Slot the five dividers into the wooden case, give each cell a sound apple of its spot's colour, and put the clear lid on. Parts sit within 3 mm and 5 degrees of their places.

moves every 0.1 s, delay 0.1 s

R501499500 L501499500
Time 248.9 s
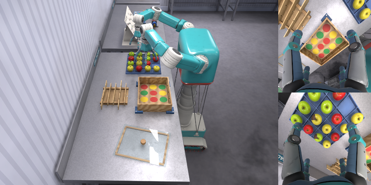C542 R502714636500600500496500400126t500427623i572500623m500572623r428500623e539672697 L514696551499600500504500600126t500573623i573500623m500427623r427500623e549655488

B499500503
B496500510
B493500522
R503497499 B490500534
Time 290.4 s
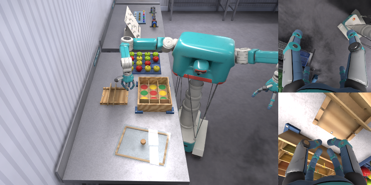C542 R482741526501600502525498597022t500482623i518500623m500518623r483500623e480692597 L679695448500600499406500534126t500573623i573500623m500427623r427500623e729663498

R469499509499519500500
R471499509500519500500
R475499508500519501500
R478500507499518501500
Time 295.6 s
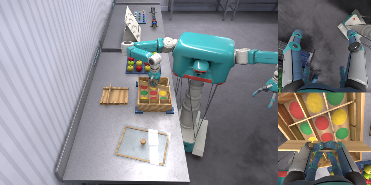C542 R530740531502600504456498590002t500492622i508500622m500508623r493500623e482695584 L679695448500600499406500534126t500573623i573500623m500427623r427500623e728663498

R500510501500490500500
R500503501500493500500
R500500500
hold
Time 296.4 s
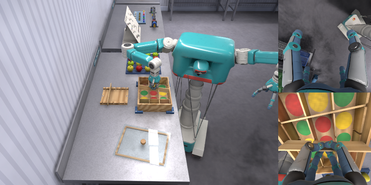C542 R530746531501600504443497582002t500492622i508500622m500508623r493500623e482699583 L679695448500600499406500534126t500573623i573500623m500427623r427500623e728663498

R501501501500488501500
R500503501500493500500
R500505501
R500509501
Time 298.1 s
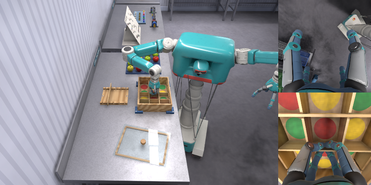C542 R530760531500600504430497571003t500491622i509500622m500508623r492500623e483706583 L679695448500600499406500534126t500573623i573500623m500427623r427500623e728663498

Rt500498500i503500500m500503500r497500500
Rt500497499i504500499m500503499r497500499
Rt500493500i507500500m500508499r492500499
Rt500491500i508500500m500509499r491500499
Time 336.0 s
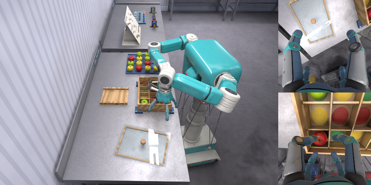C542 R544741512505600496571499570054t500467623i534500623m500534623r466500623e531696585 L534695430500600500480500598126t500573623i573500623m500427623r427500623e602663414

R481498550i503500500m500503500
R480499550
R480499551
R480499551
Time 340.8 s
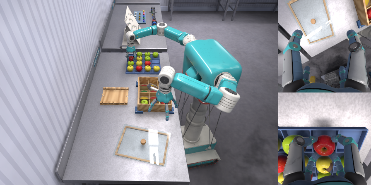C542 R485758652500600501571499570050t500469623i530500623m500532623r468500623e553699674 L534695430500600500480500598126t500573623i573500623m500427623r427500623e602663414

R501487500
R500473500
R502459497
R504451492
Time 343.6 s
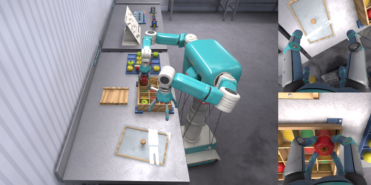C542 R513743558495600505571500570048t500470623i530500623m500531623r469500623e526694626 L534695430500600500480500598126t500573623i573500623m500427623r427500623e602663414

R502509501501500501500
R503520502502500501500i479499491m501478492r520499493
R503525502i478499491m501478492r520499493
R502522501i479499491m501478492r520499493
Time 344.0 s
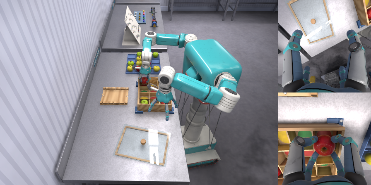C542 R513749558494600507571499570049t500470623i529500623m500531623r469500623e526697626 L534695430500600500480500598126t500573623i573500623m500427623r427500623e602663414

R501515500i479499491m501478491r520499493
R501508500i479499491m501478491r520499493
R501503500i479499491m501478491r520499492
Ri479499492m502478492r520499493
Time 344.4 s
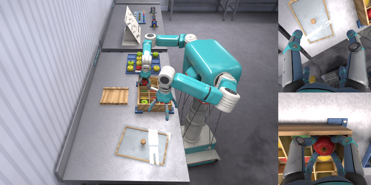C542 R513755558494600507571499570048t500470623i529500623m500531623r469500623e526701626 L534695430500600500480500598126t500573623i573500623m500427623r427500623e602663414

Ri479499492m502478492r520499493
Ri479499492m502478492r520499493
Ri479499491m502478492r520499493
R501501500i479499491m502478492r520499493
R501504500t500512496i484499494m501483494r515499495
Rt500504499i494500499m500494499r505500499
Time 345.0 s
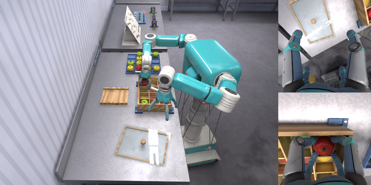C542 R513756558494600507571499570048t500470623i529500623m500531623r469500623e527701626 L534695430500600500480500598126t500573623i573500623m500427623r427500623e602663414

Rt500499500i501500500m500501500r499500500
R501497500t500498500i502500500m500502500r498500500
R501495500t500498500i502500500m500502500r498500500
R502487499r498500500
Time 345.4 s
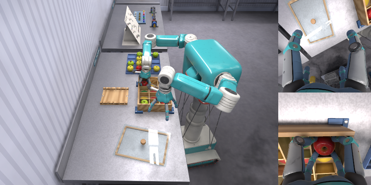C542 R513757558494600507571499570053t500467623i532500623m500533623r468500623e527702626 L534695430500600500480500598126t500573623i573500623m500427623r427500623e602663414

R502478499r499500500
R502470502i502500500r499500500
R503468508
R507472523t500499500
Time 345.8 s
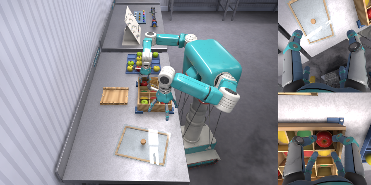C542 R514747559494600507571499570054t500467623i533500623m500534623r466500623e526697626 L534695430500600500480500598126t500573623i573500623m500427623r427500623e602663414

R511479538499500499500t500496500i504500500m500503500r496500500
R514489548
R514496551r497500500
R514498550499500499500
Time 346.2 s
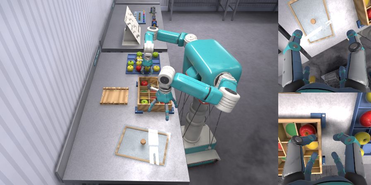C542 R518740576495600506571500570059t500463623i536500623m500536623r464500623e530692641 L534695430500600500480500598126t500573623i573500623m500427623r427500623e602663414

R514499550
R514499551
R514498551499500499500
R514498550
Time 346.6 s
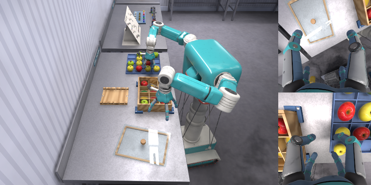C542 R524740598496600504571500570061t500463623i537500623m500537623r463500623e543690663 L534695430500600500480500598126t500573623i573500623m500427623r427500623e602663414

R514499550
R514499550500500499500
R513499551
R513499551499500499500
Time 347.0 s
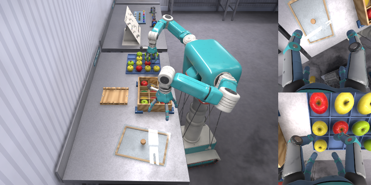C542 R530740620497600503571500570061t500463623i537500623m500537623r463500623e563684680 L534695430500600500480500598126t500573623i573500623m500427623r427500623e602663414

R514498551
R514498550
R513499550499500500500
R513499551e544478496
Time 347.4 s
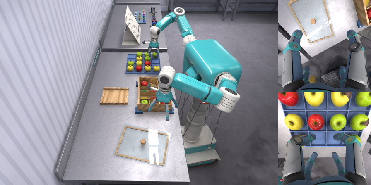C542 R536740645499600501572500570061t500463623i537500623m500537623r463500623e593669686 L534695430500600500480500598126t500573623i573500623m500427623r427500623e602663414

R513499551500500499500e538484496
R513503550500500499500
R512510546
R509519532
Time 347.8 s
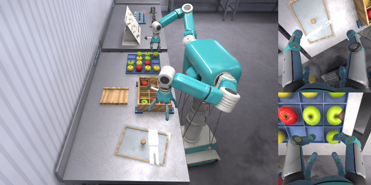C542 R541742666500600500572500570061t500463623i537500623m500537623r463500623e607663684 L534695430500600500480500598126t500573623i573500623m500427623r427500623e602663414

R505524516500500500500
R502517506
hold
R501499500500500500500
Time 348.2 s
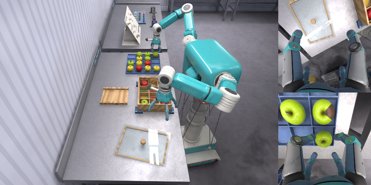C542 R543749671500600500572500570061t500463623i537500623m500537623r463500623e606663684 L534695430500600500480500598126t500573623i573500623m500427623r427500623e602663414

hold
R500500500
R499507498
R499515497500500499500
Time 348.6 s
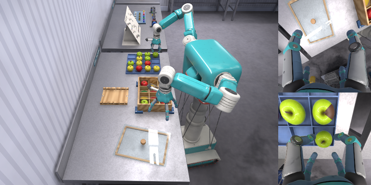C542 R543750671500600500572500570061t500463623i537500623m500537623r463500623e606663684 L534695430500600500480500598126t500573623i573500623m500427623r427500623e602663414

R500518498
R500515500
R500509500
R501504500
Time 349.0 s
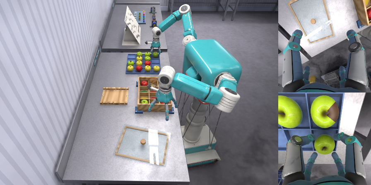C542 R542757670501600500572499570061t500463623i537500623m500537623r463500623e602665685 L534695430500600500480500598126t500573623i573500623m500427623r427500623e602663414

R501501500
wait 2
Rt500504500i496500500m500495500r504500500
Rt500511500i490500500r510500500
Rt500510500i495500500m500495500
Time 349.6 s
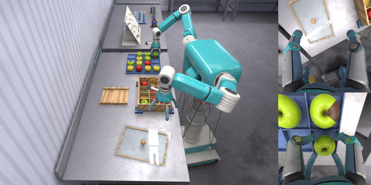C542 R542758670501600500572499570057t500464623i536500623m500535623r464500623e601665685 L534695430500600500480500598126t500573623i573500623m500427623r427500623e602663414

Rt500505500i494500500m500495500r505500500
Rt500503499i495500499m500494499r504500499
Rt500509497i486500496m500486496r512500496
Rt500515494i479500492m500479492r521500492
Rt500516494i478500491m500477491r523500491
R500497500
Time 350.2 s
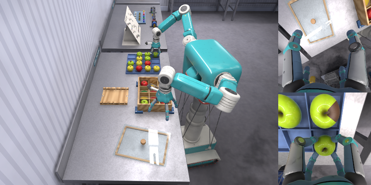C542 R542758670501600500572499570048t500471623i530500623m500532623r470500623e601665685 L534695430500600500480500598126t500573623i573500623m500427623r427500623e602663414

R500487500r521500492
R500473500
R501458496
R500450490
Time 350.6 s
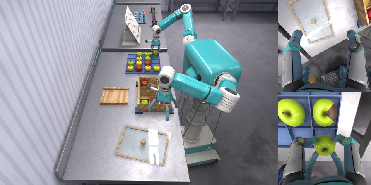C542 R542747669501600500572499570047t500471623i530500623m500532623r470500623e606663684 L534695430500600499480500598126t500573623i573500623m500427623r427500623e602663414

R497457475e504501500
R493470459501500499500
R491484450
R491494446
